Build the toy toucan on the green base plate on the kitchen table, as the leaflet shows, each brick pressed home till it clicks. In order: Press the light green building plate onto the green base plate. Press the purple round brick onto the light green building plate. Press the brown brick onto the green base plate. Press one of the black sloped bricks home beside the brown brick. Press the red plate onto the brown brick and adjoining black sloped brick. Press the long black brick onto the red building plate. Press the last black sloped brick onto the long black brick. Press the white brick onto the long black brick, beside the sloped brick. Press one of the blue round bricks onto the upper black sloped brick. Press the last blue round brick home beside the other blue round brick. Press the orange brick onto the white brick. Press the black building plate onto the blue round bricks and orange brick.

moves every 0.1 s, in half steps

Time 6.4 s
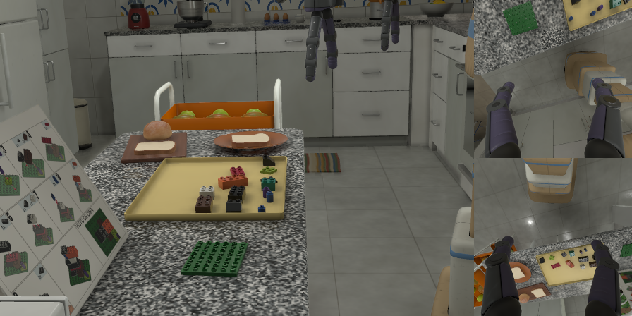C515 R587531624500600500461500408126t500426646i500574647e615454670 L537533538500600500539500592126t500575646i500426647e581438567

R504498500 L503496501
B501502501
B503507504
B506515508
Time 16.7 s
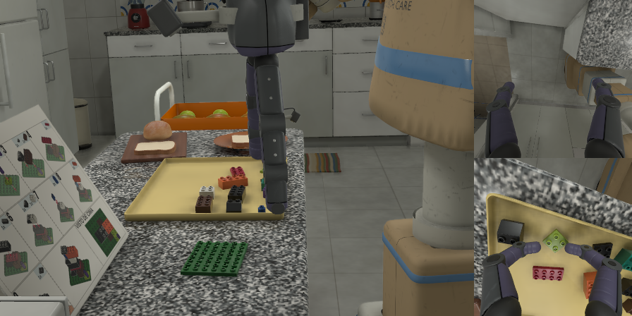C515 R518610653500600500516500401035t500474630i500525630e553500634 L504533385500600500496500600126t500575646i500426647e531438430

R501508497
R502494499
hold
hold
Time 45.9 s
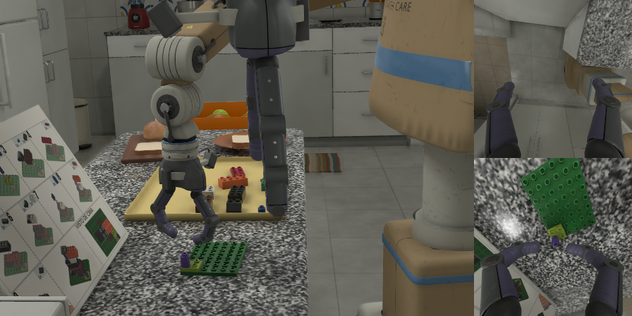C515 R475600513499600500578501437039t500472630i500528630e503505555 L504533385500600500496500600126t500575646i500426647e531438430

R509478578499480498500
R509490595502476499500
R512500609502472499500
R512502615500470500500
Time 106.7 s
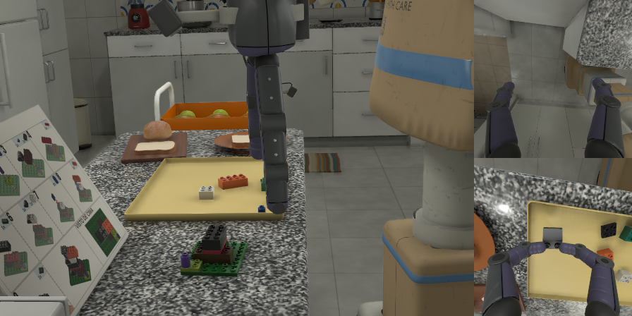C515 R517594661500600501501501400019t500481630i500517631e556496635 L504533385500600500496500600126t500575646i500426647e531438430

R485478411499478498500
R479484397497472499500
R477488386498468501500
R477488385498466501500
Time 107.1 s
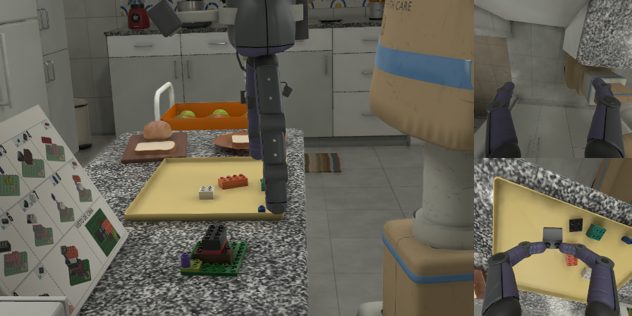C515 R512591640499600501521501402019t500481630i500517631e560495636 L504533385500600500496500600126t500575646i500426647e531438430

R478488382499464498500
R476490383499462498500
R479490384498462501500e446492487
R478490382498462501500
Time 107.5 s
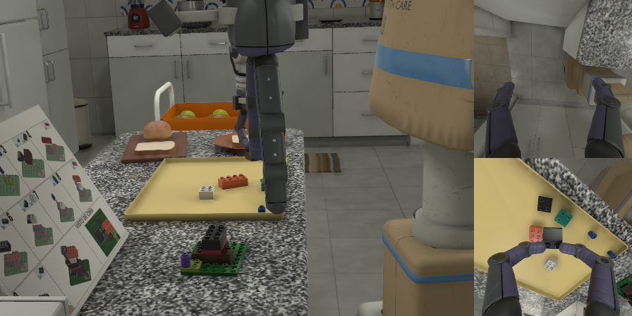C515 R507590616500600501546501411019t500481630i500517631e552494634 L504532385500600500496500600126t500575646i500426647e531438430

R477490385498464501500i500490495
R476490383497464499500
R477490385497464499500
R477490386500464500500e416494449
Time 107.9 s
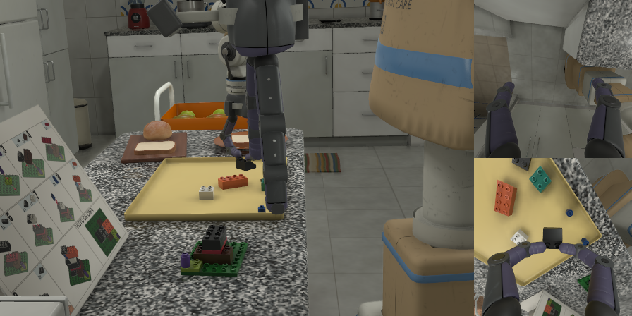C515 R502589592500600500568500427019t500481630i500517631e537494627 L504533385500600500496500600126t500575646i500426647e531438430

R479490384500462500500e411492436
R477488386500464500500e417492429
R477488385498462501500e420498420
R477490385498462501500e426498413
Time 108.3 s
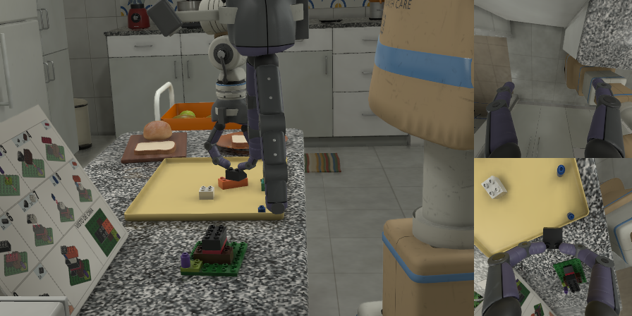C515 R497587568500600501585501448019t500481630i500517631e519492613 L504533385500600500496500600126t500575646i500426647e531438430

R479490386497464499500e432498406
R477488385500466500500
R478490388500468500500
R481492396500472500500
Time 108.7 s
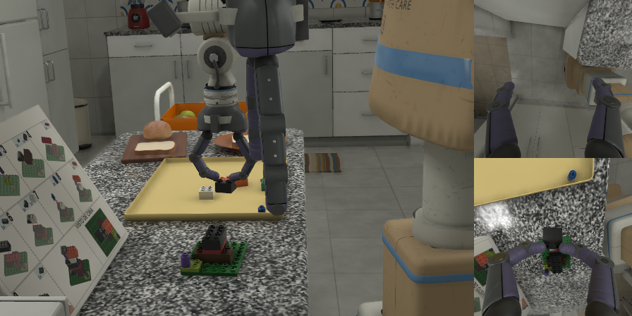C515 R493586548500600501594500467019t500481630i500517631e506492593 L504533385500600500496500600126t500575646i500426647e531438430

R482492404498476501500
R485494416498482501500
R486502430498488501500
R491512448498492501500
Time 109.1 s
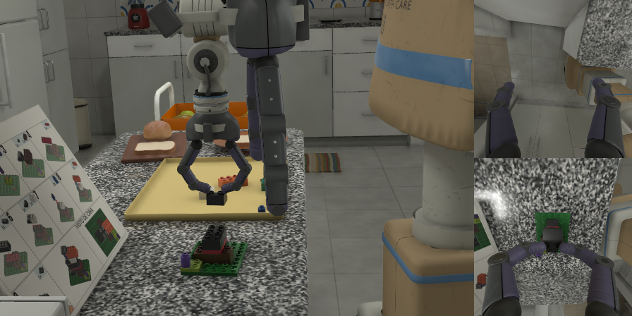C515 R489586528500600500598500481019t500481630i500517631e502492575 L504533385500600500496500600126t500575646i500426647e531438430

R494524468
R497532482
R499530492501500502500
R501522497
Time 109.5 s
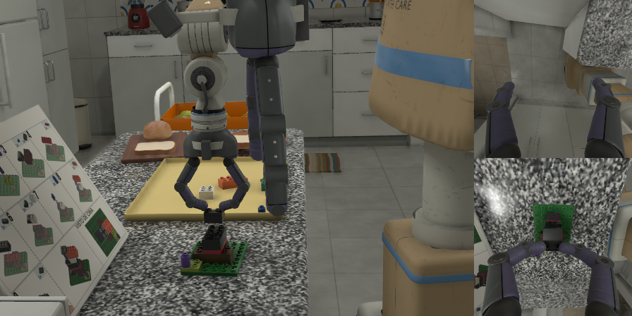C515 R488591524500600500598500482019t500481630i500517631e501497569 L504533385500600500496500600126t500575646i500426647e531438430

R503512501
hold
hold
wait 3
R501498504
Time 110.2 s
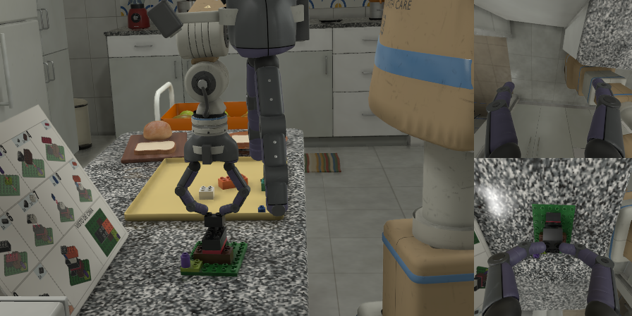C515 R488593524500600500598500482019t500481630i500517631e501498569 L504533385500600500496500600126t500575646i500426647e531438430

R502498506
hold
hold
hold
R503500501t500509495i500486492
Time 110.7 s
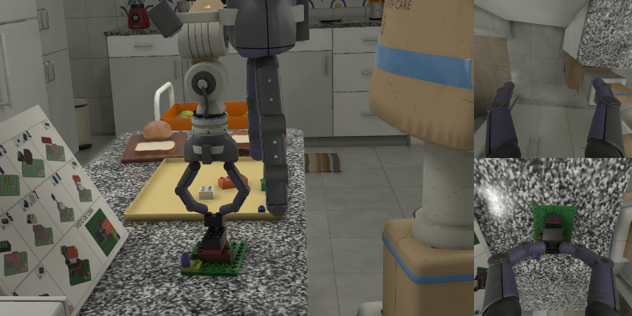C515 R488593525500600500598500482019t500481630i500517631e501498570 L504533385500600500496500600126t500575646i500426647e531438430

R504502500t500510495i500485492
R504504500i500484491
R503506501
R503506501
